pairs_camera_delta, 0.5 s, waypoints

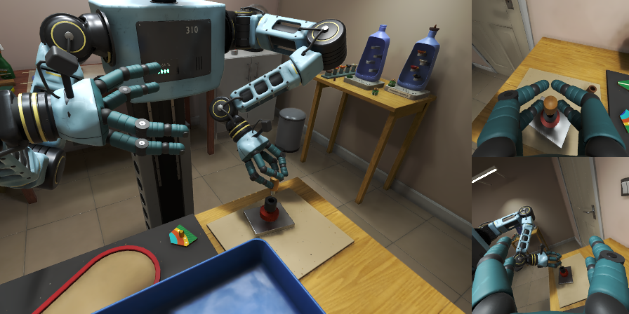R -106 -73 390, 87 -17 46, 41 78 -47, 112, tips 19 -66 131, 19 66 131, -19 66 131, -19 -66 131. L 105 51 677, 61 78 -12, -64 40 -66, 2, tips 19 9 129, 19 -10 129, -19 -17 131, -19 18 132. Base. Camera 1381, 5 -83 -55

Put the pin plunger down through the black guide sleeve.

R: position x=+0 y=+0 z=+0 rotation rx=-0.1 ry=+0.0 rz=+0.0 | L: position x=-1 y=+7 z=+5 rotation rx=+0.2 ry=-0.3 rz=+0.2 grip=+2 thumb thumb_x=+0 thumb_y=+1 thumb_z=+0 index index_x=+0 index_y=-2 index_z=+0 middle middle_x=+0 middle_y=+7 middle_z=-2 ring ring_x=+0 ring_y=-7 ring_z=-2 | base forward=+0 left=+0 turn_left=+0.0
